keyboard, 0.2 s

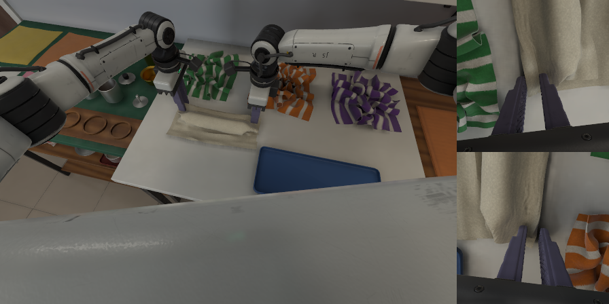R 90 514 407, 2 100 6, 23 -6 97, 18. L -155 513 459, 2 100 7, -23 7 -97, 20. Base. Head -6 62. Camera 1326, 0 88 47, 100 0 0

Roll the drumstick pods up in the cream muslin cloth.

R> d1 r8 w3 L> d1 r7 w2 z2
